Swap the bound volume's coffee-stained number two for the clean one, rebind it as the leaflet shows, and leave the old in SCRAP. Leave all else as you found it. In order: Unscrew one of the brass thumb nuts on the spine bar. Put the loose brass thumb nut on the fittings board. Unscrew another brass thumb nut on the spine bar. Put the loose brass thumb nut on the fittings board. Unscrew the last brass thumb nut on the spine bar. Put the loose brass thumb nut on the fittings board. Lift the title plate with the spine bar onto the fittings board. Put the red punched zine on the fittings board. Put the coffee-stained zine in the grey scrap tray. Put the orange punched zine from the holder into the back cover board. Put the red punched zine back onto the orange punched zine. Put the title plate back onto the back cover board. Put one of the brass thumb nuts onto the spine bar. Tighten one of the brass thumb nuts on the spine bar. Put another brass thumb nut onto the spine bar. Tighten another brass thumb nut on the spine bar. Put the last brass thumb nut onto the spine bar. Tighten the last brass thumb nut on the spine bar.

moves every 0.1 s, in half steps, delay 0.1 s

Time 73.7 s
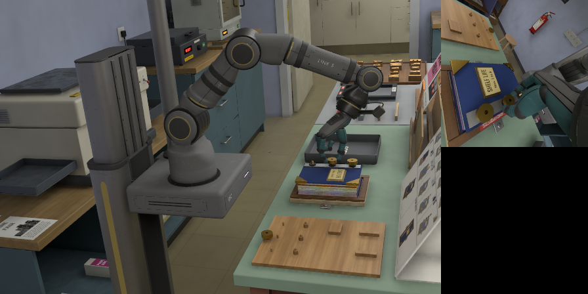C519 R559627570500600500403500476011t513522604i513555605m505536562e510556589

R500498498500378500500t501513496i502486496m500500497
R500498498500362500500m500500497
R500498498500356500500
R500498500500354500500m500500497
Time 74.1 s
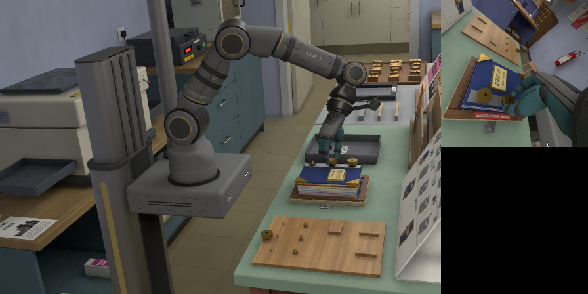C519 R559627570501600500432500427010t513523604i513555605m505536558e503549593

R500498500498352500500
R500498500498352500500
R500498500498354500500m500501498
R498498502500360500500
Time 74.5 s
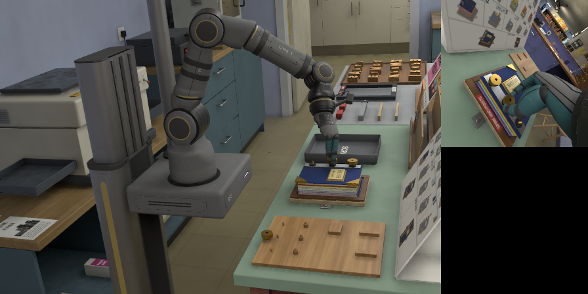C519 R559627570500600500505500400010t513523604i513555605m505536555e487541597

R498500502500368500500
R498498502500384500500
R500498500500404498500
R500498500500422498500
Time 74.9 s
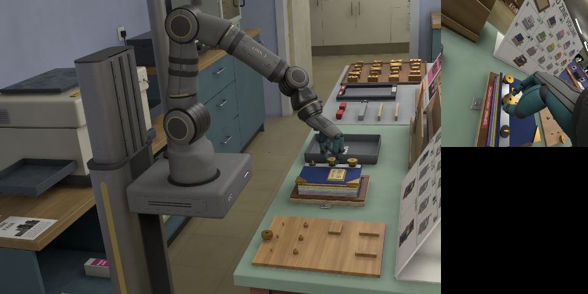C519 R559627570499600500570501429010t513524604i513556606m505537553e474539601

R502498500500432498500t501509498m500501499
R500498498500436498500
R500498498500434500500
R500500500502432500500
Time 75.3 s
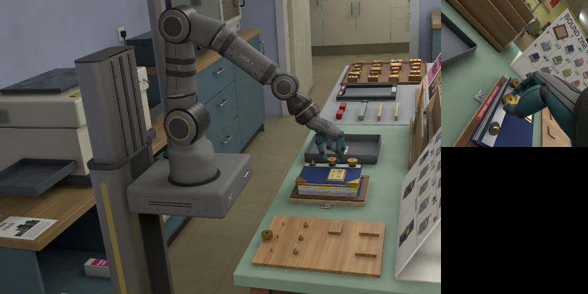C519 R559627570500600500593500463010t514525604i513557606m505538553e471539600

R502498500502428500500
R502498502502424498500
R502498502502406498500
R502498502504384498500
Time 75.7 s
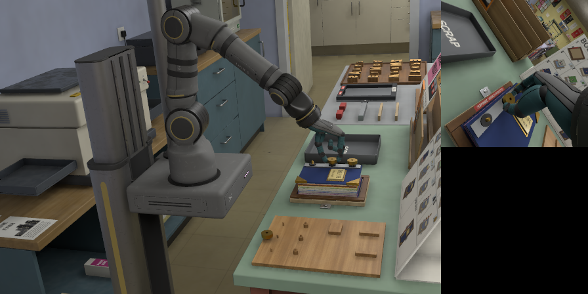C519 R559627570499600499600501499010t514525604i513557606m505538552e473539598

R502498502504366500500
R502498500504356500500
R500498500504352500500
R500498500504352500500
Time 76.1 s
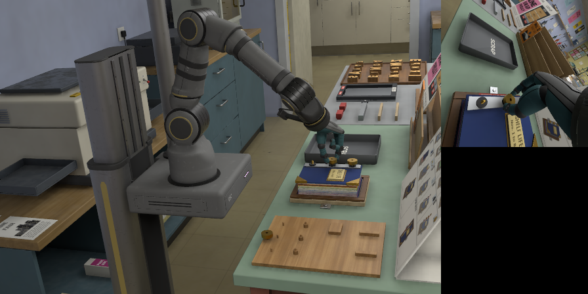C519 R559627570500600499580501560010t513524604i513556606m505538552e486541594

R498498500502352500500
R498498500502352500500
R498498500502354500500t502512497
R498498498502356502500
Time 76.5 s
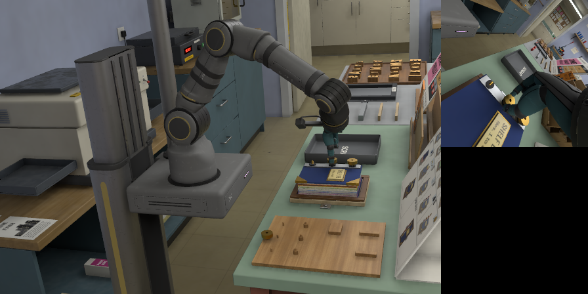C519 R559627570501600499512501599011t513523604i513555605m505538552e501549587

R498498498500370502500
R498498498500390502500
R498498500500424500500t502508498i501490497
Rt501505499i500494498
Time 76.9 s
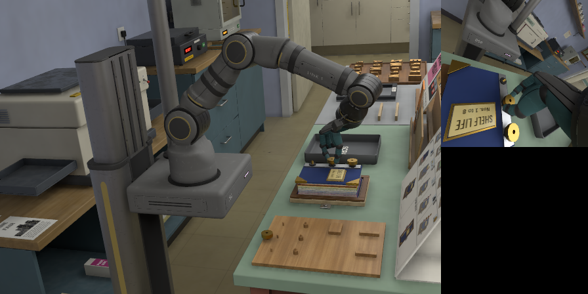C519 R559627570500600500443500582011t513523604i513555605m505538552e510557585

Ri500493498m500499501
Ri501494499
Rt501507498i501493498
Rt501506499i501494499
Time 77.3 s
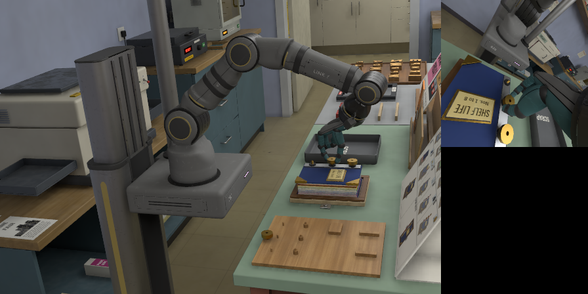C519 R559627570500600500429500570012t514522605i513555605m505537553e512558586

Rt500505499i500495499
R500498498500514500500t500502500i500498500
R500500498500530500500t500499500i500501500
R500500498500556500500t500499500i500501500
R500500498500580500500t500498500i500502500e476480499
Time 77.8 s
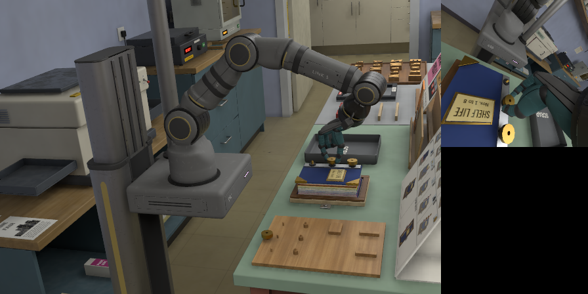C519 R559627570500600500435500576013t513521605i512556606m505537553e511558585

R498498498500604500500t500497500i500503500
R500498498500624500500t500497500i500504500
R498498500502636500500m500499503
R500498498502642500500m500499506
